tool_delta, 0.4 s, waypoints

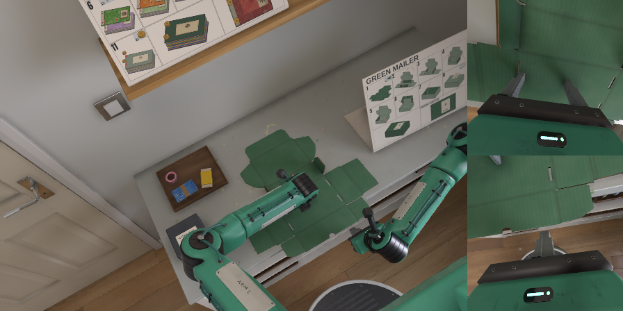R 244 1193 335, -25 85 46, 88 0 48, 0. L 59 1170 432, -6 99 11, 88 0 48, 83. Base. Camera 1186, -12 87 48, 99 14 0

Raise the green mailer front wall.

R518500498 L498499510501500500501 B500500500
